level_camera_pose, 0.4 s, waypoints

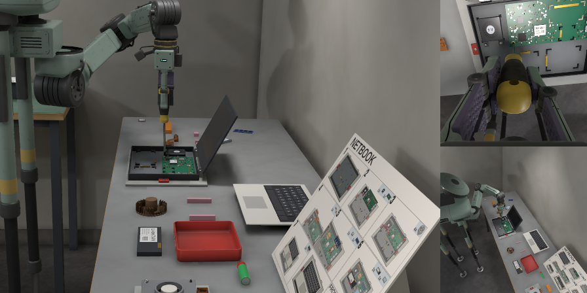R -141 406 1865, 0 100 0, -2 0 -100, 31. Base. Camera 592, 1 28 96, 100 -4 0
R465601716500600500498500400031 B500500500

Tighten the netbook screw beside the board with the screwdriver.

R465602717500600500422500437021
